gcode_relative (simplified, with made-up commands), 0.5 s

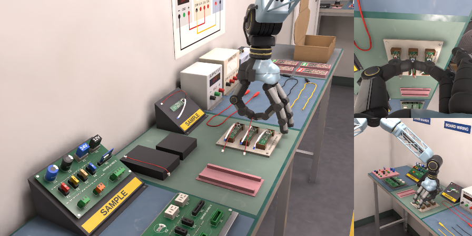R 771 -236 57, -1 14 -99, -100 -1 1, 0, tips 0 -13 158, 30 96 176, 0 8 161, -30 94 176. Camera 477 637 507, 49 -75 -44, -85 -52 -5

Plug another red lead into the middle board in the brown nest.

G91 G1 X-0.6 Y0.1 Z-6.5 A0.2 B0.1 C0.3 S0.0
